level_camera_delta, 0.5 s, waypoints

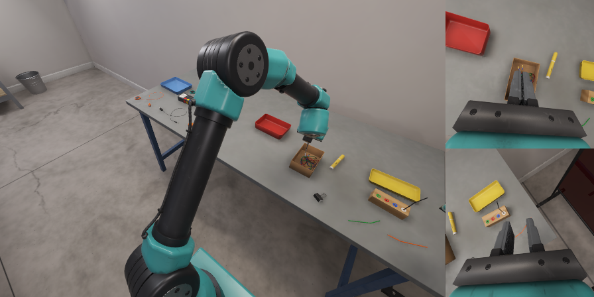R 628 478 216, 63 71 31, 45 -1 -89, 26. L 367 518 594, 40 72 57, 82 1 -58, 2. Camera 1503, 0 72 70, 100 0 0

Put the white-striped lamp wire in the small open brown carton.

R500500500 L520501492500507500504
